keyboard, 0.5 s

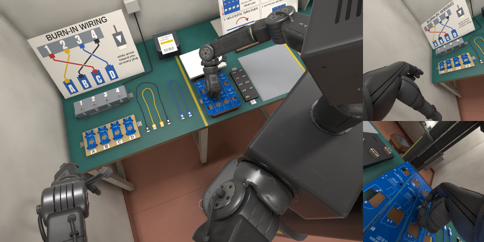R 65 912 535, -14 98 -14, 30 -9 -95, 0, tips 15 31 90, 16 46 91, 5 37 54, -8 35 48, -18 35 44. L -306 581 105, 0 100 0, 76 0 -65, 81, tips 13 10 103, 18 -89 104, 3 -90 105, -11 -90 102, -24 -88 86. Base. Camera 1738, -8 91 41, 100 9 0

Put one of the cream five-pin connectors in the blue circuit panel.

R> f1 s1 z4 thumb 1 -6 1 index 0 6 1
